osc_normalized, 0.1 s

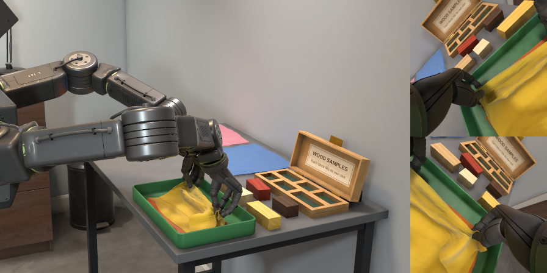R 561 -214 842, -25 2 -97, 97 -5 -26, 0, tips 11 34 103, 19 42 105, 4 43 103, -11 38 102, -23 40 92. L 571 -32 841, -26 1 -97, -96 6 26, 0, tips 18 -45 100, 18 -54 105, 4 -33 103, -10 -41 102, -23 -42 92. Base. Camera -97 -1320 1412, 47 84 -29, 88 -48 2

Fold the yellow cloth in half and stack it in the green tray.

[-0.002, 0.002, -0.006, -0.004, -0.011, 0.000, 1.00, 0.000, 0.000, 0.000, 0.000, 0.000, 0.000, 0.000, 0.000, 0.000, 0.000, 0.000, 0.000, 0.000, 0.000, 0.000, -0.010, 0.003, -0.005, 0.008, -0.016, -0.001, 1.00, 0.000, 0.000, 0.000, 0.000, 0.000, 0.000, 0.000, 0.000, 0.000, 0.000, 0.000, 0.000, 0.000, 0.000, 0.000, 0.000, 0.000, 0.000]
